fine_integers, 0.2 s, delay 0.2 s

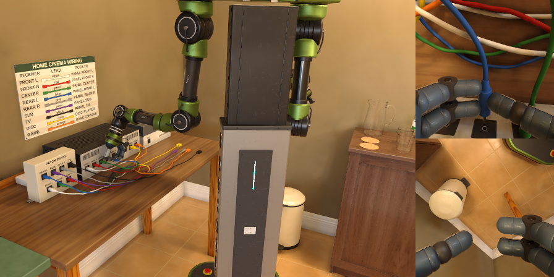R 384 -331 241, 12 9 -99, -46 89 2, 23, tips 0 -20 129, 12 20 131, -12 19 130. L 248 595 47, 14 4 -99, -82 56 -9, 5, tips 0 11 127, 12 -11 130, -12 -11 130. Base. Camera -1344 263 726, 94 -7 -33, -6 -100 3
38404,-33108,24083,-7128,29157,897,2260,0,-2028,12912,1151,1971,13080,-1151,1913,13032,24843,59452,4669,-14089,26496,-485,459,0,1077,12729,1151,-1129,13035,-1152,-1055,13020,0,0,0

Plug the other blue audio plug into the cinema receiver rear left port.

38390,-33134,24078,-7128,29158,891,2231,0,-2047,12921,1151,1982,13072,-1152,1924,13024,24917,59600,4637,-14051,26540,-368,0,0,161,12244,1152,144,12242,-1151,29,12323,0,2,1
